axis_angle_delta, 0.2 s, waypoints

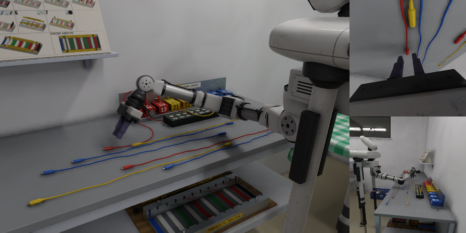R 743 398 58, -2 57 -82, -100 -3 1, 24. Base. Camera -209 723 511, 79 -49 -36, -52 -85 0

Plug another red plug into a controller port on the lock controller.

position: 0.0 0.0 -0.4; rotation: -0.32 -0.61 0.72 0.2
